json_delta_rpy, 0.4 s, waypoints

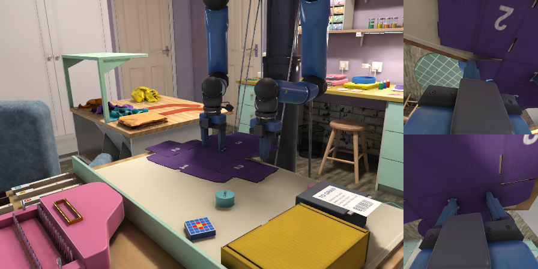R 370 -33 24, 1 0 -100, 0 -100 0, 70. L 373 194 32, 1 0 -100, 0 -100 0, 0. Base. Camera 1289 713 423, -72 -63 -29, -65 76 -3

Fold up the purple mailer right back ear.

{"right": {"position": {"x": -0.4, "y": -0.7, "z": -8.3}, "rotation": {"roll": 0.4, "pitch": 0.1, "yaw": 0.0}}, "left": {"position": {"x": 0.9, "y": -30.9, "z": 32.2}, "rotation": {"roll": -1.4, "pitch": 0.2, "yaw": 0.0}, "grip": 0.01}}
